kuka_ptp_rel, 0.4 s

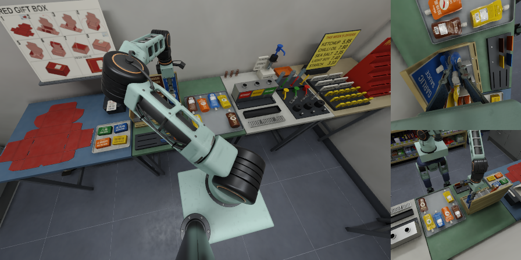R joints -49 66 -67 78 -119 -74 69, 609 140 195, 2 0 -100, -100 -1 -2, 11. Torso joints 439. Base. Camera -15 121 758, 49 -10 -87, -20 -98 0

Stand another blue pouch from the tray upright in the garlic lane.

PTP_REL {A1 1.05, A2 3.78, A3 3.12, A4 0.72, A5 2.93, A6 4.35, A7 -1.40}
GRIP(10.4)
